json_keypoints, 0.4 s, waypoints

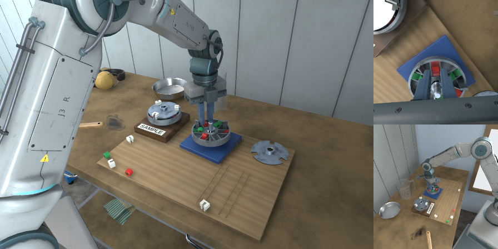R 581 140 945, 0 0 -100, 96 -28 0, 16. Camera 157 -335 1371, 49 66 -57, 78 -63 -6
{"arm": {"points": [581.3, 140.0, 1064.7, 563.8, 144.5, 944.7, 598.2, 134.5, 944.7]}}

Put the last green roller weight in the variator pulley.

{"arm": {"points": [562.8, 148.5, 1081.5, 545.3, 152.7, 961.5, 579.9, 143.3, 961.5]}}
